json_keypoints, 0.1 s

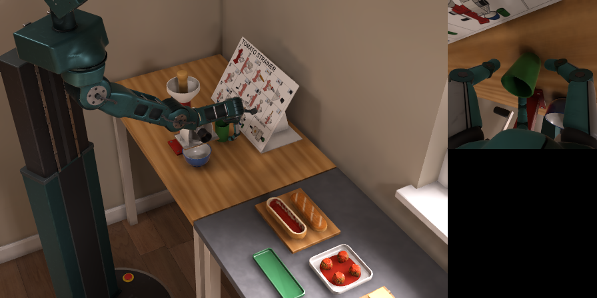R 156 582 916, -41 12 -91, 21 -95 -22, 87, tips 0 -52 153, 45 26 152, -45 26 153. Base. Camera 1172 -993 2335, -42 65 -63, 84 54 0
{"arm": {"points": [204.6, 568.4, 1024.7, 144.6, 633.2, 927.5, 167.2, 531.2, 904.4], "thumb": [0.0, -52.0, 152.8], "index": [44.8, 25.9, 152.5], "middle": [-44.8, 25.9, 152.6]}, "base": [0.0, 0.0, 0.000]}

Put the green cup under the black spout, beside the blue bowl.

{"arm": {"points": [204.6, 568.3, 1024.8, 146.4, 624.6, 925.7, 165.4, 539.5, 906.4], "thumb": [0.0, -41.0, 152.8], "index": [34.8, 19.9, 152.5], "middle": [-34.8, 19.9, 152.6]}, "base": [0.1, 0.0, 0.000]}
